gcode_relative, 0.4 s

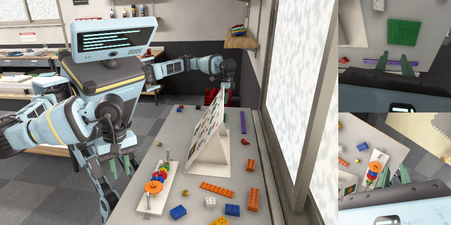R 541 -275 197, 0 0 -100, -33 -94 0, 27. L 398 574 130, 0 0 -100, -35 94 0, 35. Base. Camera 1050 -571 638, -64 65 -41, 73 68 -5

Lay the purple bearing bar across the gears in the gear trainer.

T2 G91 G1 X30.6 Y9.6 Z-3.1 A-0.3 B-0.2 C29.6 S34.6
